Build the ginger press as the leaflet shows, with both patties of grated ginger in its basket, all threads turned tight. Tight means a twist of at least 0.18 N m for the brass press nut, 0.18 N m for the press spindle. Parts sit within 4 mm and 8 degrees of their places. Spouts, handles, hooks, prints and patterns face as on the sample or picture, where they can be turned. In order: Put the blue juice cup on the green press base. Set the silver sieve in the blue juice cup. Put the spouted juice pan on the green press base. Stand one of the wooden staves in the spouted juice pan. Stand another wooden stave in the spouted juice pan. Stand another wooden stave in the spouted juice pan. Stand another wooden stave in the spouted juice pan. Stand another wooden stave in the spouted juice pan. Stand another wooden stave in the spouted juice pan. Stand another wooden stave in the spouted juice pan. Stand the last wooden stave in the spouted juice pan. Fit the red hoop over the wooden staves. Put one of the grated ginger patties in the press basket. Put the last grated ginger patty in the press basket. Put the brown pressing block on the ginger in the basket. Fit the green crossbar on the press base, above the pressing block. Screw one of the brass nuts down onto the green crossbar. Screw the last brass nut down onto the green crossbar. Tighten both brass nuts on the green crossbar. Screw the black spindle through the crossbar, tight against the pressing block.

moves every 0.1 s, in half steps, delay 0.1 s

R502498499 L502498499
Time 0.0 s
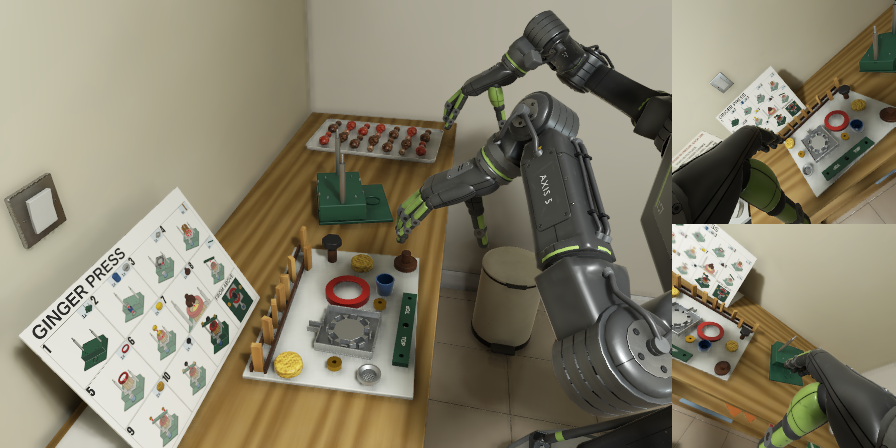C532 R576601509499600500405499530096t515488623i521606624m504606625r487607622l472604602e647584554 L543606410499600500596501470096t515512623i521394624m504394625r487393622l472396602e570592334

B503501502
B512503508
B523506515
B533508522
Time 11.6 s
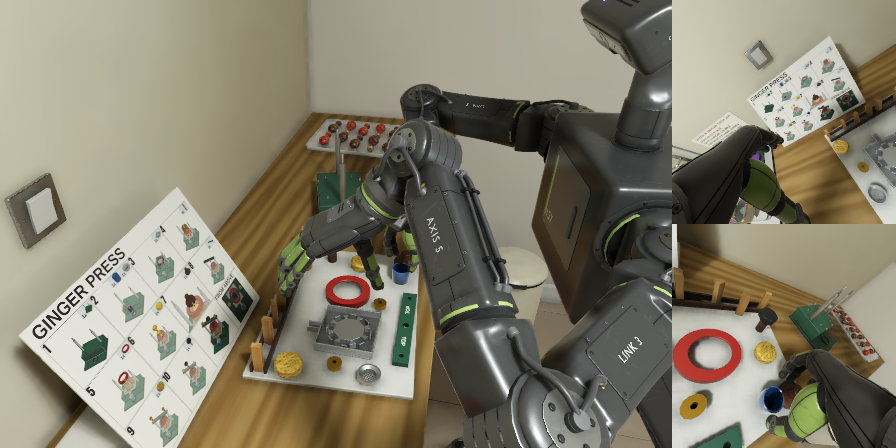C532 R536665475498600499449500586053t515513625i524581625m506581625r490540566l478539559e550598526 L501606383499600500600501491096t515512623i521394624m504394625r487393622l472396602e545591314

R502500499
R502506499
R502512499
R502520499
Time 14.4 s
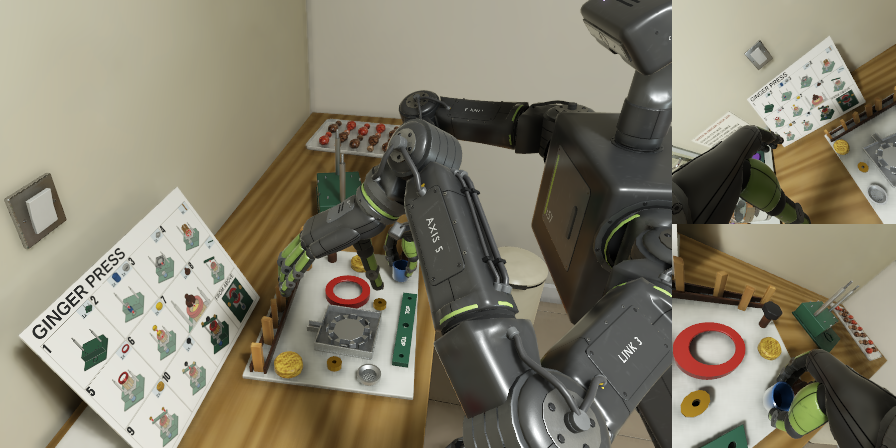C532 R535668476499600499450500586035t515522624i524570625m507572625r490541558l479541553e550599526 L501606383499600500600501491096t515512623i521394624m504394625r487393622l472396602e545592314

R472442546500514500500r499501499l500501498e527432536
R457450571500520500500i500495499l500501499e547446552
R455464597500526500500m499494498r500501499l500501499e563470558
R458476611500530500500t501510498r500501499e567484558
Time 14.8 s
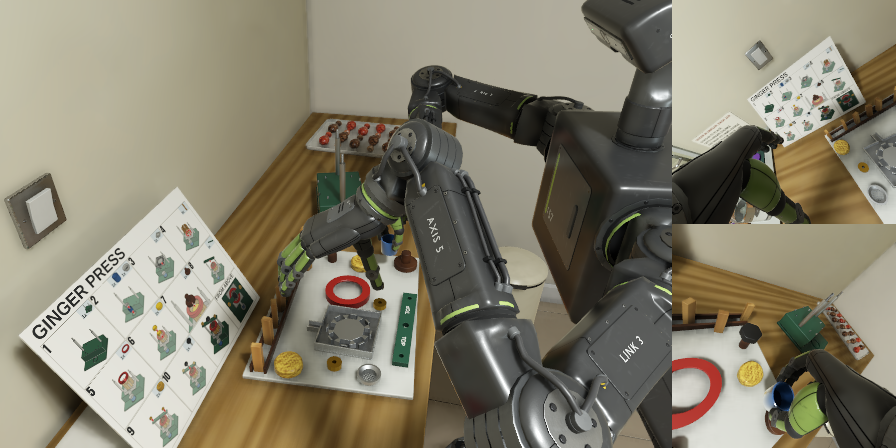C532 R527657490499600499462500593034t515522624i524570625m507572625r490542557l478542551e559588536 L501606383499600500600501491096t515512623i521394624m504394625r487393622l472396602e544592314

R470484618500532500500e570494554
R478486621500534500500t501511498i499495499r500501499e566496545
R492492621500532500500e568504542
R502492623501532502500t500511498e567502535
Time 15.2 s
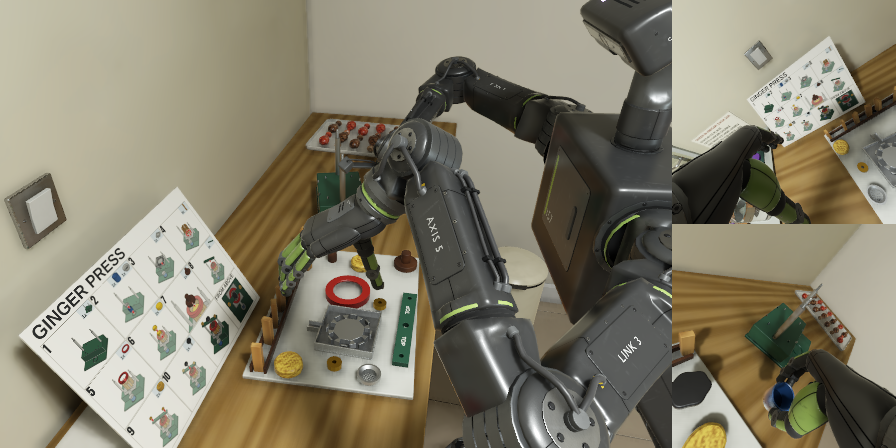C532 R521655517499600498486502599034t515522624i524570625m506572625r490543556l478542551e575587547 L501606383499600500600501491096t515512623i521394624m504394625r487393622l472396602e544591314

R514496621503532501500
R520498620502530499500
R525502620500530500500
R528510618501530502500
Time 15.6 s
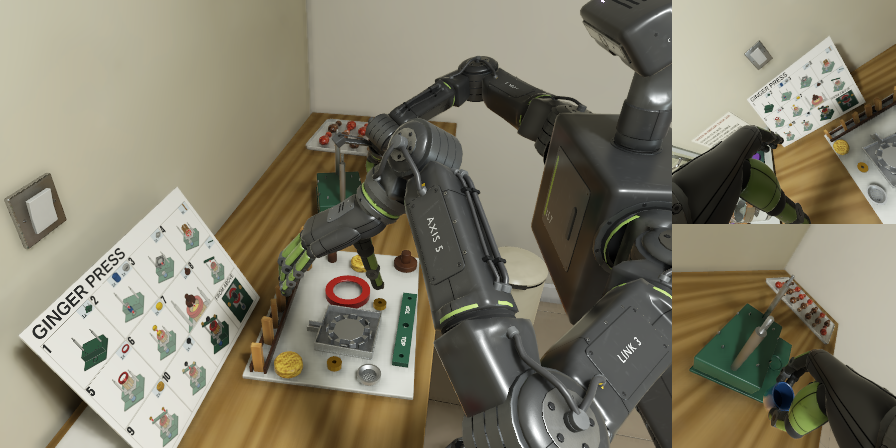C532 R525655544499600498510502599034t515522624i524570625m506572625r490543556l478542551e589590553 L501606383499600500600501491096t515512623i521394624m504394625r487393622l472396602e544592314

R525520602503526501500
R516532584502520499500
R499544559502514499500
R485546532501508502500
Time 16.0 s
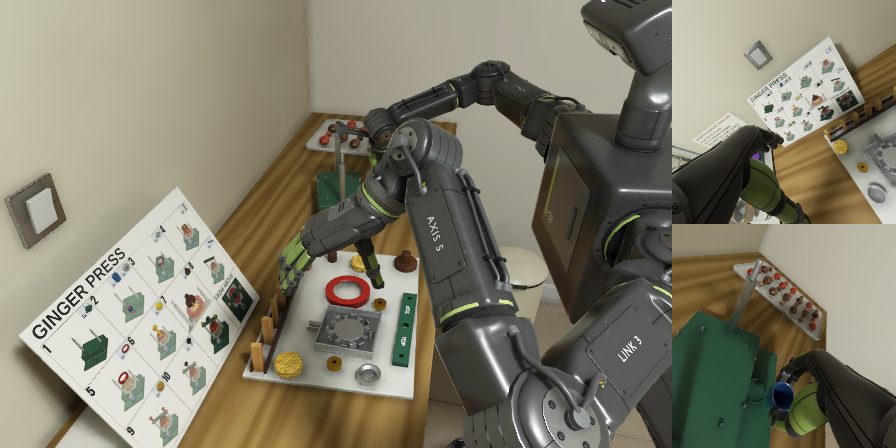C532 R527662563499600499526502597034t515522624i524570625m506572625r490543556l478542551e593593555 L502606383499600500600501491096t515512623i521394624m504394625r487393622l472396602e544592315

R483536511501504502500
R488522499
R494508496
hold
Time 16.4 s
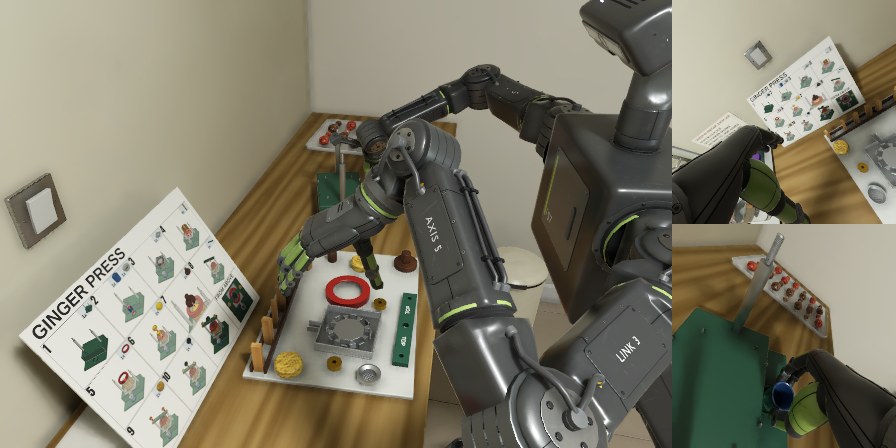C532 R524669565499600499528501596034t515522624i524570625m506572625r490543556l478542551e589594554 L501606383499600500600501491096t515512623i521394624m504394625r487393622l472396602e544592315

hold
hold
hold
hold
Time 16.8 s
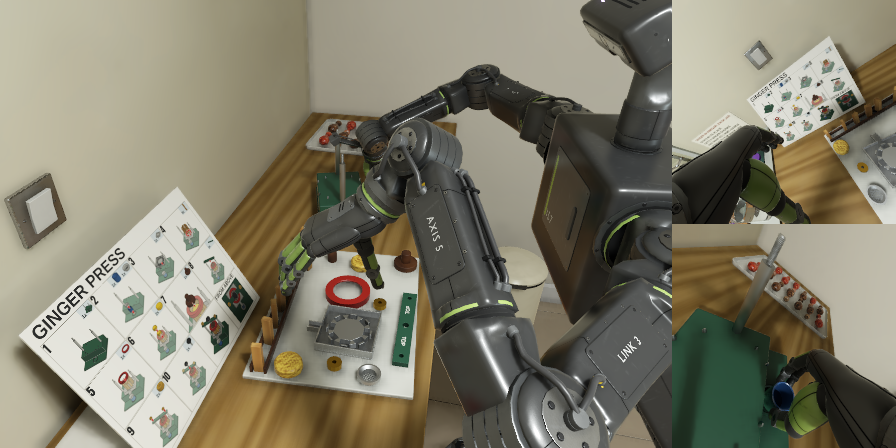C532 R524668565499600499528501596034t515522624i524570625m506572625r490543556l478542551e589594554 L501606383499600500600501491096t515512623i521394624m504394625r487393622l472396602e544592314

hold
R501496497
hold
hold
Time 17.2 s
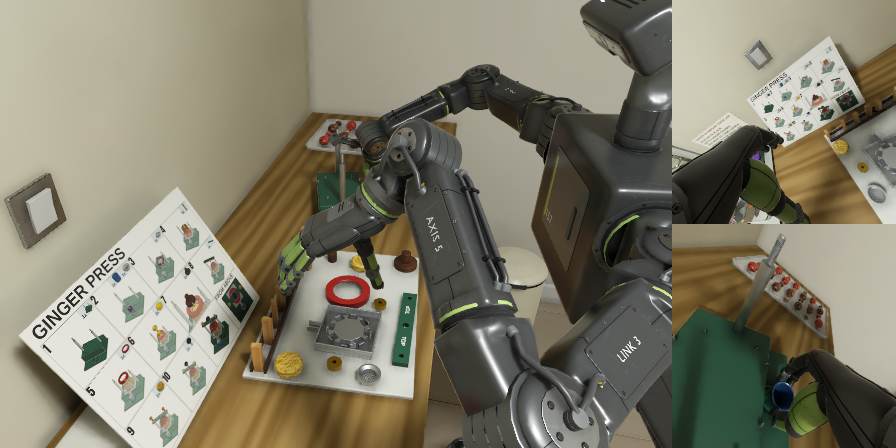C532 R524668565499600499528501596034t515522624i524570625m506572625r490543556l478542551e589594554 L501606383499600500600501491096t515512623i521394624m504394625r487393622l472396602e544592314

hold
R500500500501500497500
R499506503
R499508503501500497500
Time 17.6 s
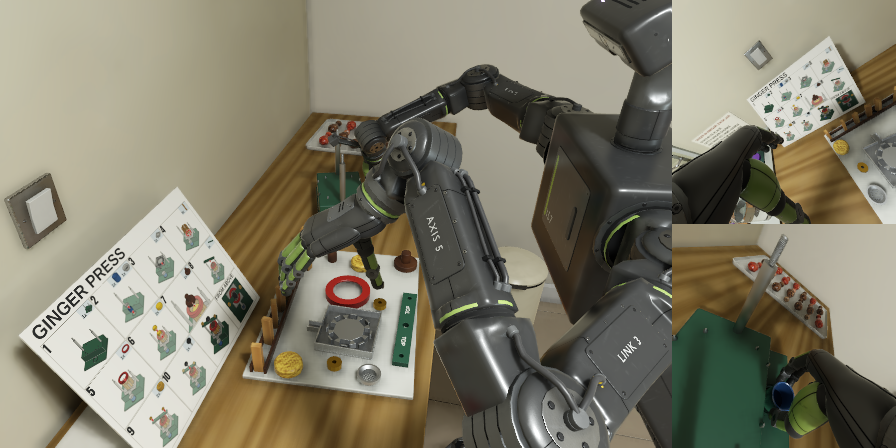C532 R524669565500600499528501596034t515522624i524570625m506572625r490543556l478542551e588594553 L501606383499600500600501491096t515512623i521394624m504394625r487393622l472396602e544592314

R500508500
R501508497
R504508498
R504504498
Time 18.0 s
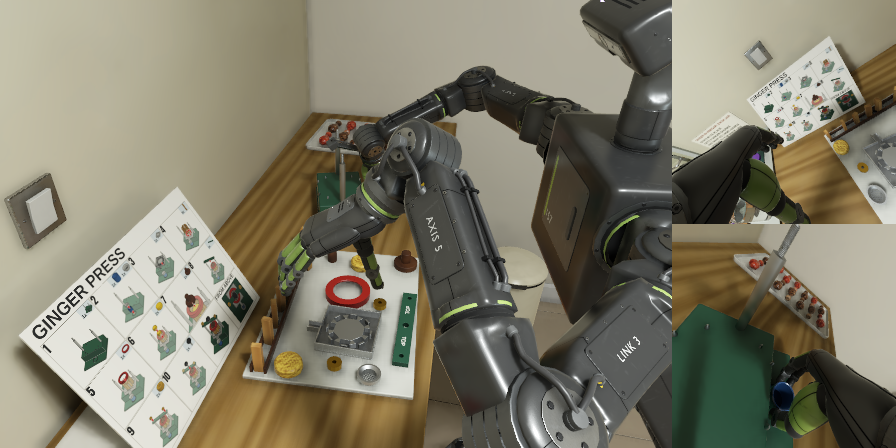C532 R523672565501600499528500596034t515522624i524570625m506572625r490543556l478542551e587595553 L501606383499600500600501491096t515512623i521394624m504394625r487393622l472396602e544592315

hold
hold
Rt500506499i499497499m501497499
R502496499t500499500i500499500m500499500
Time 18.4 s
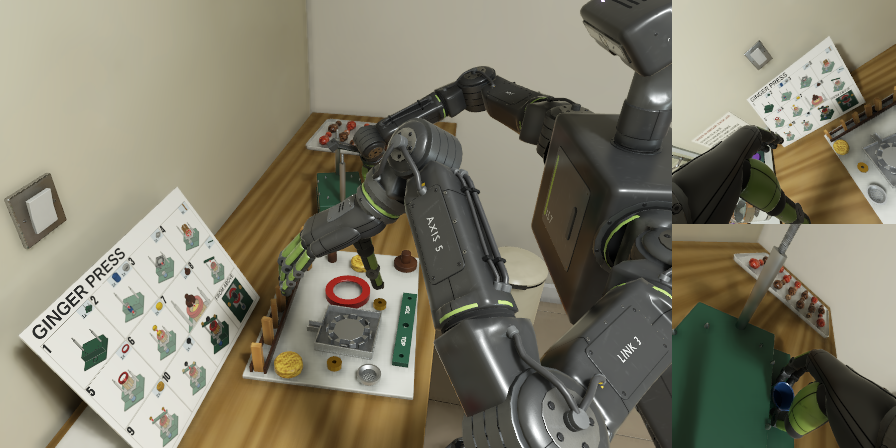C532 R524672565500600499528500596034t515522624i524570625m506572625r490543556l478542551e587595553 L501606383499600500600501491096t515512623i521394624m504394625r487393622l472396602e544592315

Rt500498500i500502500m500502500
Rt500496500i500505500m499504500
Rt500494500i500509500m500508500r500499502l500499501
Rm500506500r500497503l500500503
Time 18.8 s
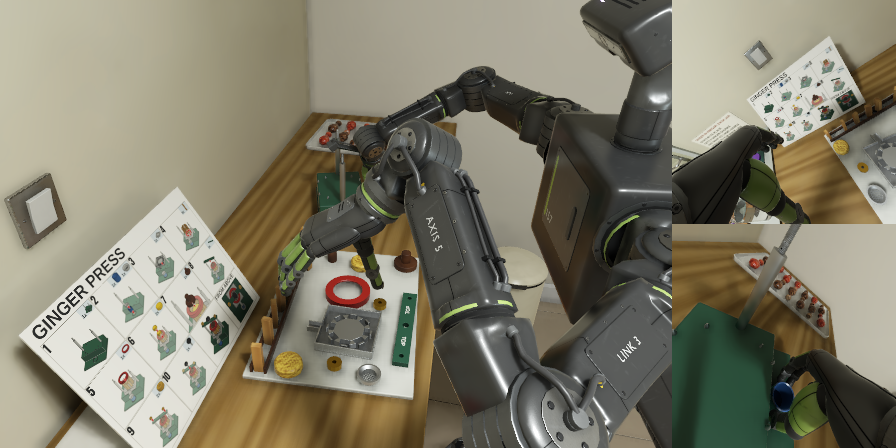C532 R524672566501600499528500596043t515518624i524575625m505576625r490543556l478542551e587595553 L501606383499600500600501491096t515512623i521394624m504394625r487393622l472396602e544592315

Rr500498506l500499504
R501496497t500496500i500505500m501504500r500499504l501497504
R501488497r500500503l501498505
R501476497r500500502e504490503
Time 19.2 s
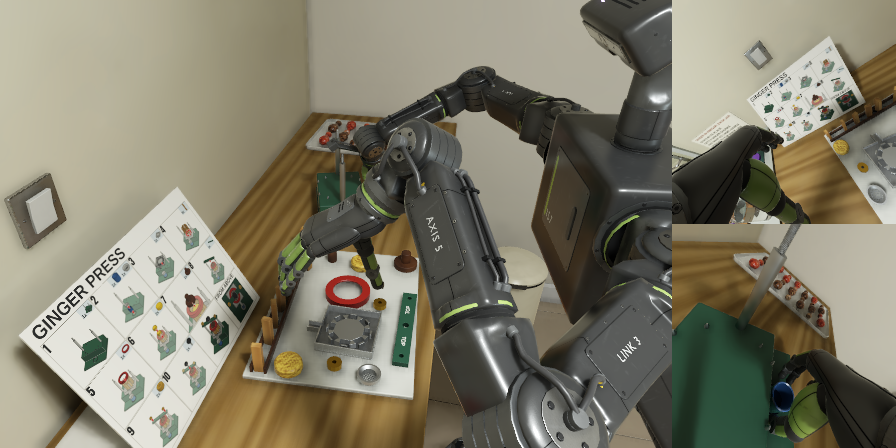C532 R524671565501600499528500596054t515512624i524582625m506582625r490540561l479539556e587595553 L501606383499600500600501491096t515512623i521394624m504394625r487393622l472396602e544592314

R503466492500498500500m500501500r500500502e507486501
R501460484500494500500r500500502l500500502e510486502
R501464462500486500500r500500502e508492503
R500470437500476500500r500500502e504490500
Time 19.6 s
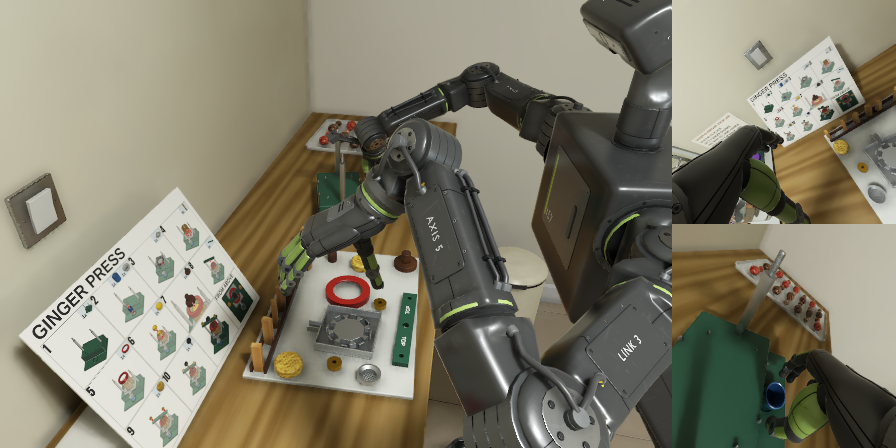C532 R524664561501600499522501597056t515512624i524583625m506582625r490540564l479539559e589592554 L501606383499600500600501491096t515512623i521394624m504394625r487393622l472396602e545592314

R497474414501468502500r500500502
R496478394501460502500
R495480384500454500500
R493484380499452498500
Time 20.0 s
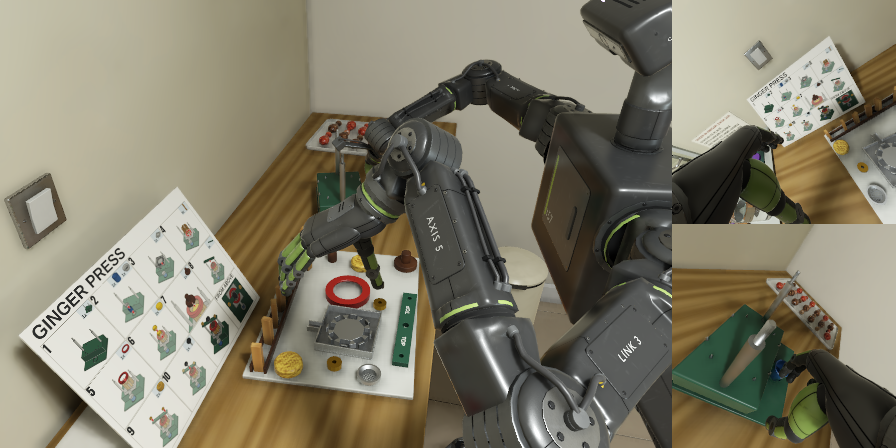C532 R523659540500600500493500600056t515512624i524583625m506582625r490540566l479539559e588591553 L501606383499600500600501491096t515512623i521394624m504394625r487393622l472396602e544592314

R492488378498452501500e458492483
R494490377498454501500e449488479
R492492378498452501500e441488472
R490492379498452501500
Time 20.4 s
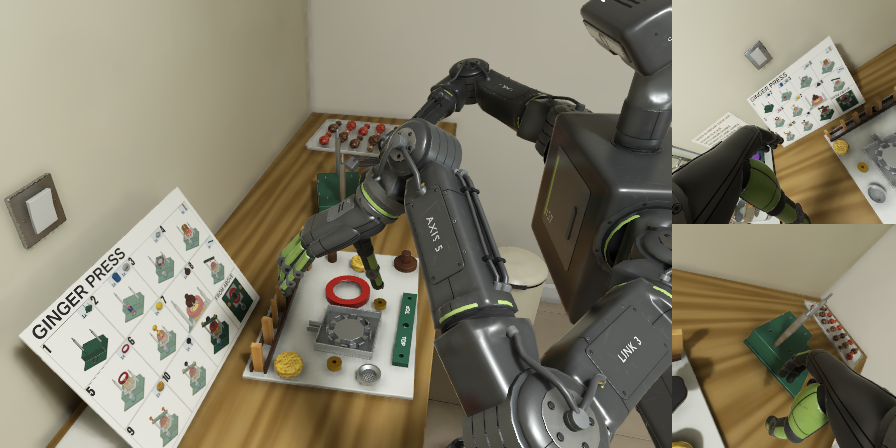C532 R521657513499600500458500591056t515512624i524583625m506582625r490540566l479539559e577589548 L501606383499600500600501491096t515512623i521394624m504394625r487393622l472396602e544591314

R492496378500452500500
R493496376500452500500
R491498377498452501500e428492447
R492500378498452501500e431490443
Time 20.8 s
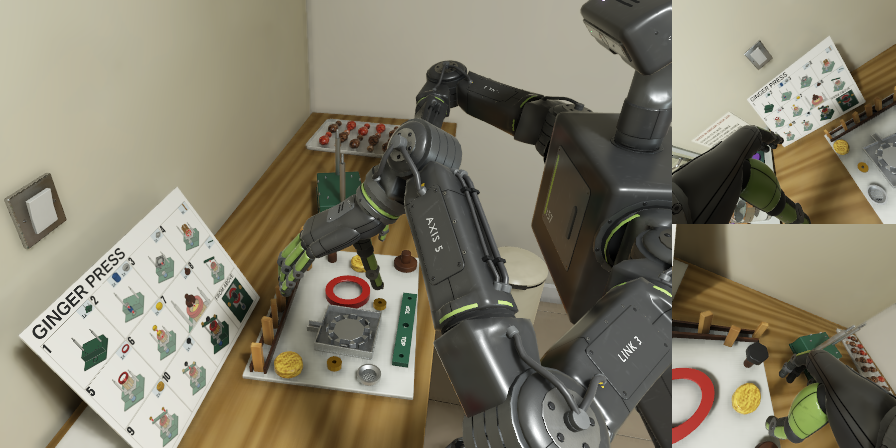C532 R519657486499600500428499569056t515511624i524583625m506582625r490540566l479539559e561588538 L501606383499600500600501491096t515512623i521394624m504394625r487393622l472396602e544592314

R493502380500452500500e433500433
R492506378500452500500e436504432
R493508380498452501500e443504428
R493508380498452501500e449504425
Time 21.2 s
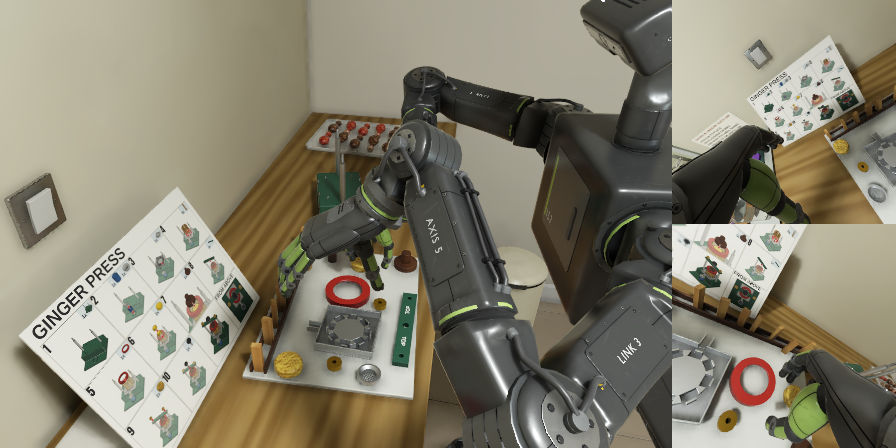C532 R517658459499600500408499539056t515512624i524583625m506582625r490540566l479539559e547588522 L501606383499600500600501491096t515512623i521394624m504394625r487393622l472396602e544591314

R493512380498452501500e454510422
R494514382498454501500e460512426
R494518382498454501500e466514423
R495520384498454501500e471516421
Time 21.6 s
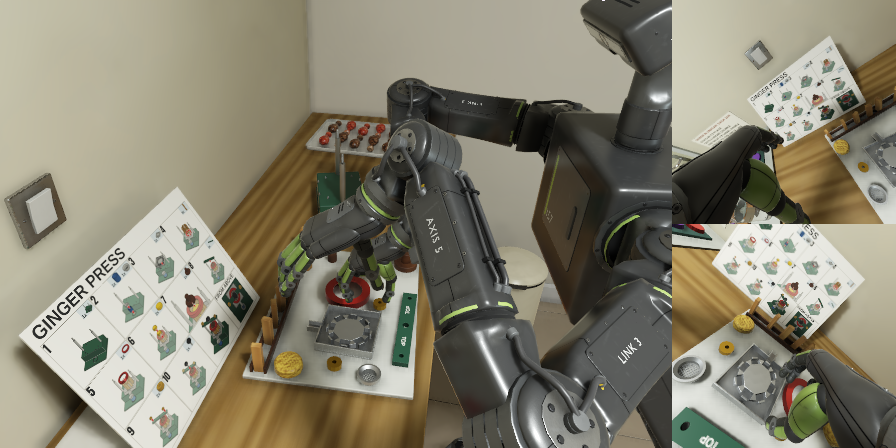C532 R515662432499600500400499504056t515512624i524583625m506582625r490540566l479539559e538590505 L501606383499600500600501491096t515512623i521394624m504394625r487393622l472396602e544592314

R495522393501456502500e476516427
R495522402499460503500e483516435
R497524419498466501500
R500520437498474501500
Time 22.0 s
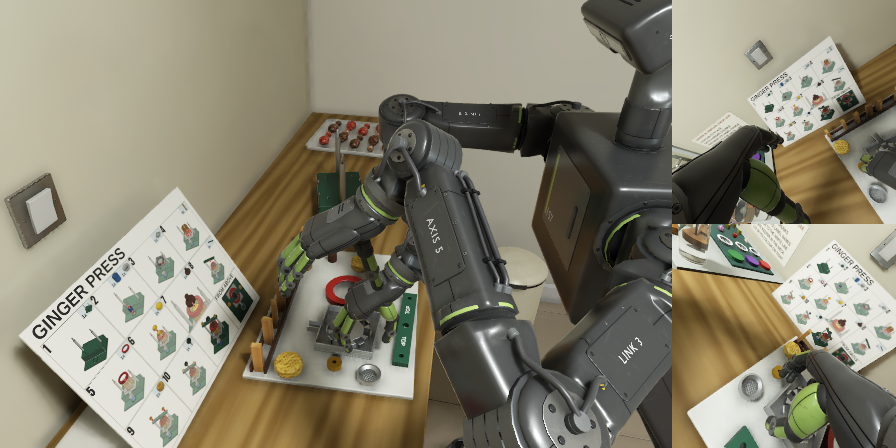C532 R515668410499600501404499473056t515511624i524583625m506582625r490540566l479539559e534594489 L501606382499600500600501491096t515512623i521394624m504394625r487393622l472396602e544592314

R500512460498484501500
R501508479498490501500
R501502493
hold
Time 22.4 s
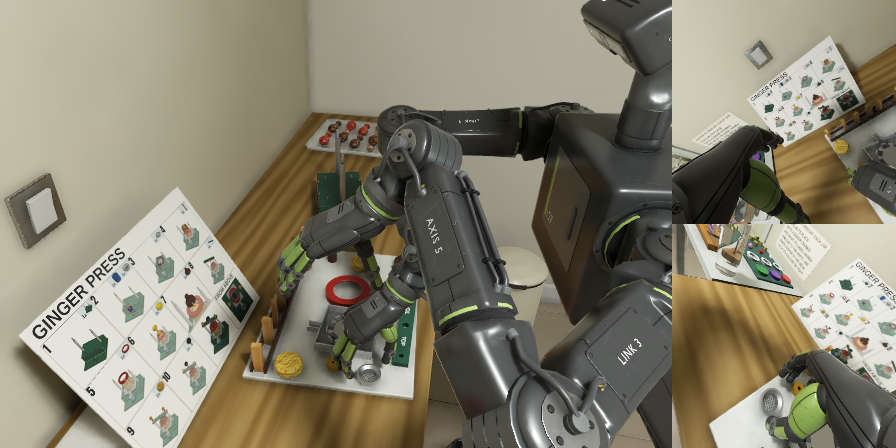C532 R515670404498600500406498465056t515511624i524583625m506582625r490540566l479539559e533596485 L501606383499600500600501491096t515512623i521394624m504394625r487393622l472396602e544591315

hold
R503498501500500500500
R504500503
R507502505499500498500
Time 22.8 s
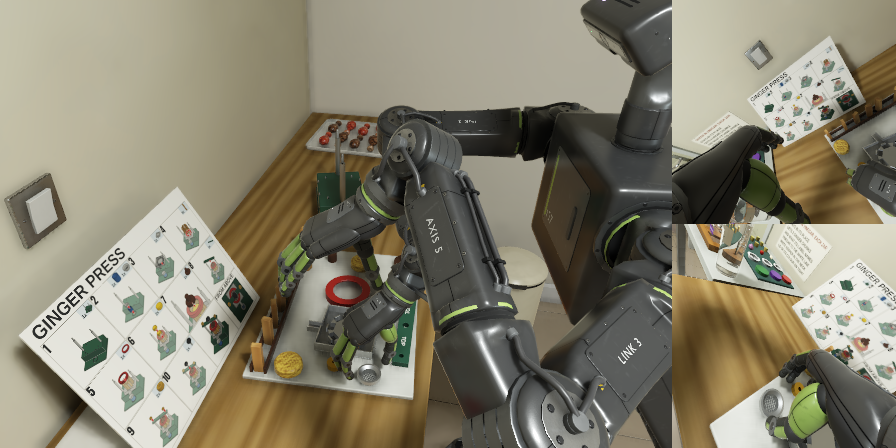C532 R515670404498600500406499465056t515511624i524583625m506582625r490540566l479539559e533596485 L501606383499600500600501491096t515512623i521394624m504394625r487393622l472396602e544591314

R510508506
R509516504499500498500
R504522504t500504500i500495500m500496500
R502520504t501505500i500497500m500498500e500508496
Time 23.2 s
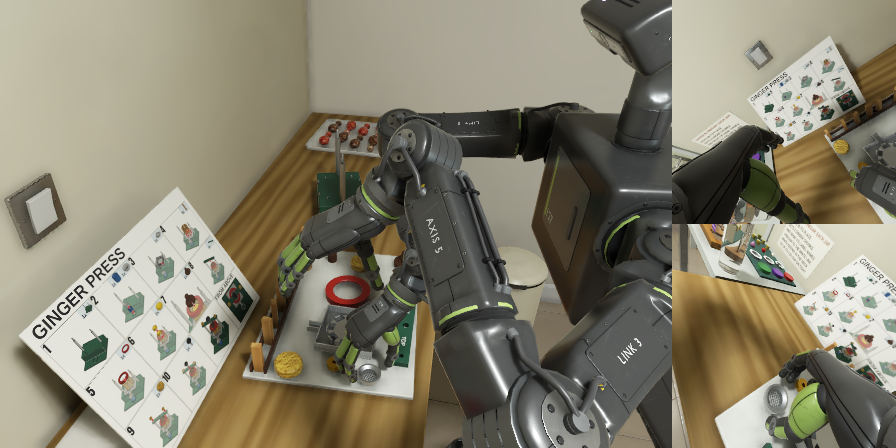C532 R516673404500600499406500465055t515512624i524582625m506582625r490540566l479539559e534599486 L501606383499600500600501491096t515512623i521394624m504394625r487393622l472396602e544591314

R504516503t500504500i500496500m500496500
R503506501t500504500
R503502501t500499500i499500500m500499500
Rt500499500i500499500m500499500
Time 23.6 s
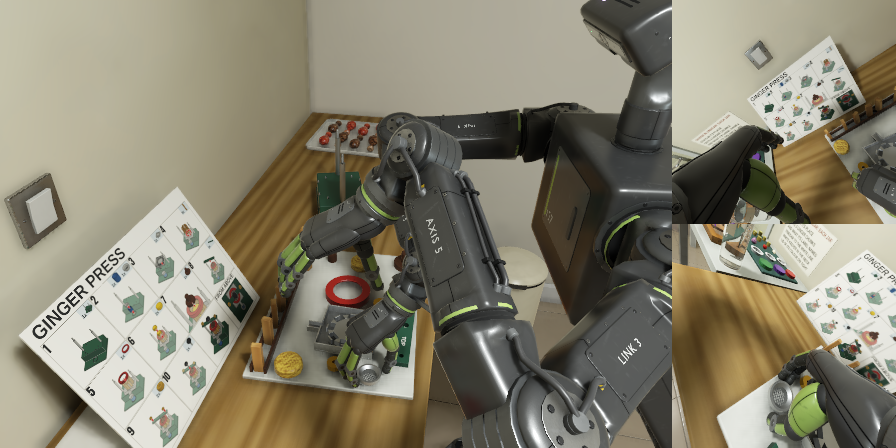C532 R516676404500600499406500465047t515517624i524578625m506578625r490540566l479539559e534599485 L501606383499600500600501491096t515512623i521394624m504394625r487393622l472396602e544591314

Rt500504500i500495500m500495500
hold
Ri500495500m500495500
Rt500504500i500495500m500495500
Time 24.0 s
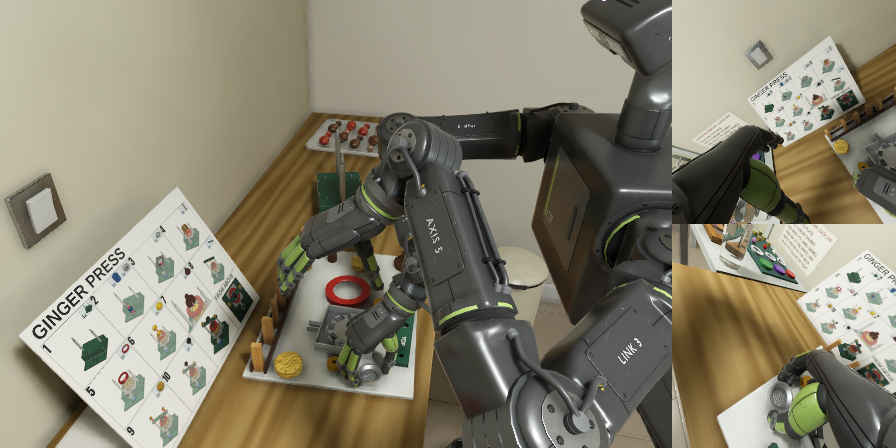C532 R516676404500600499406500465040t515519624i524574625m506574625r490540566l479539559e534599485 L501606383499600500600501491096t515512623i521394624m504394625r487393622l472396602e544591314

Rt500499500m500499500
Ri500495500
Rt500504499i500499500m500498499
Rt501510499i500499500m500496499r500500498l500500499
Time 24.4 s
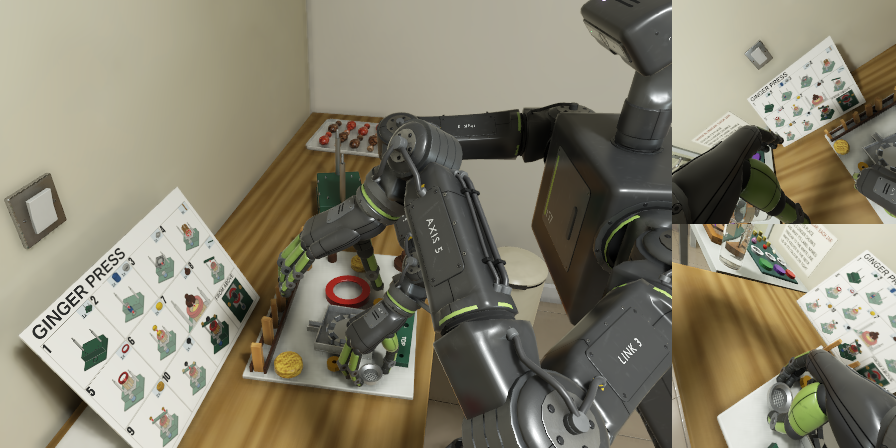C532 R516676404500600499406500465039t515518624i524570626m506573625r490540566l479539559e534599485 L501606383499600500600501491096t515512623i521394624m504394625r487393622l472396602e544591314

Rt501511499m500495499r500500497l501500497
Rt501509499i499497499
Ri499495499m500494499r500500497
Rt500508499r500500497l501500498
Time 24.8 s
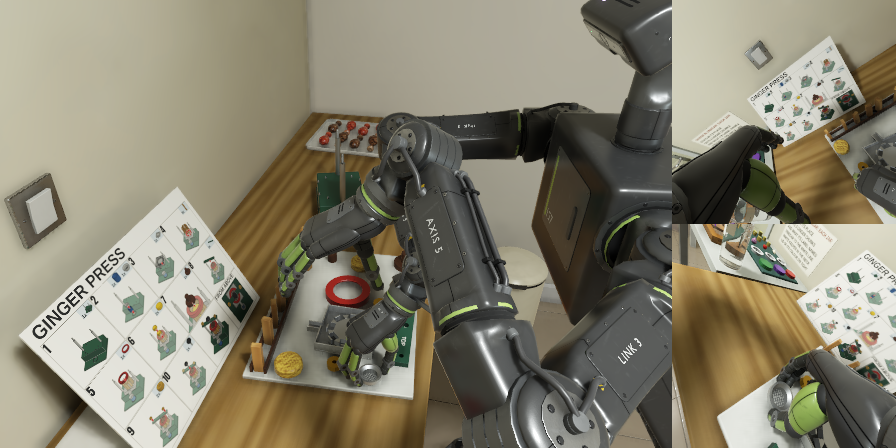C532 R516676404500600499406500465037t516520625i524571625m506573625r490540563l479539557e534599485 L501606383499600500600501491096t515512623i521394624m504394625r487393622l472396602e544591314

Rt500509498l500500498
Rr500500497l500500498
Rt500510498l500500498
Rr500501497l500501498
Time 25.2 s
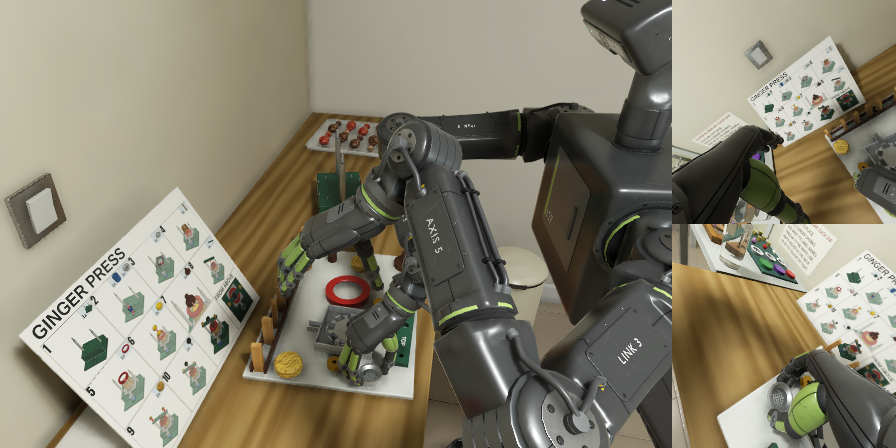C532 R516676404500600499406500465037t516520624i524571625m506572626r491540559l479539554e534599485 L501606383499600500600501491096t515512623i521394624m504394625r487393622l472396602e544591314

R502498504l500501498
R503500505t500511498m500494498l500501498
Rr499501498
Rl500501499
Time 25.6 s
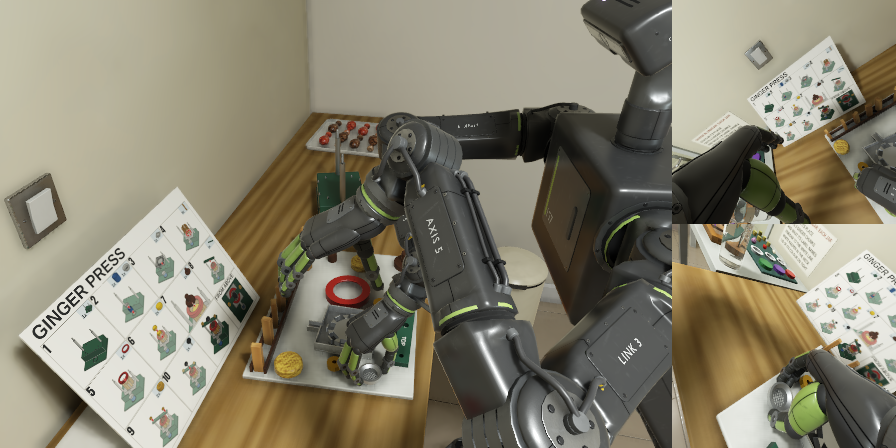C532 R516676405500600499406500465036t515520624i524571625m506572625r490541557l479540552e534599486 L501606383499600500600501491096t515512623i521394624m504394625r487393622l472396602e544591314

Rr499501499l500501499
Rr500502499
R504496503t500512498i500495499
R501488502
